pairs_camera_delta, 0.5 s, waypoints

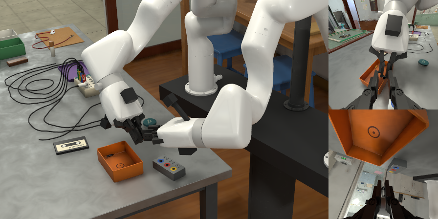R -75 68 1520, 48 86 -17, 65 -21 73, 7. L -29 64 1476, -80 2 60, 55 -36 75, 20. Camera 1699, -4 -87 -49

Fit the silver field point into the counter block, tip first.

R: rotation rx=+0.0 ry=+0.0 rz=+0.0 grip=-7 | L: position x=-3 y=+0 z=+3
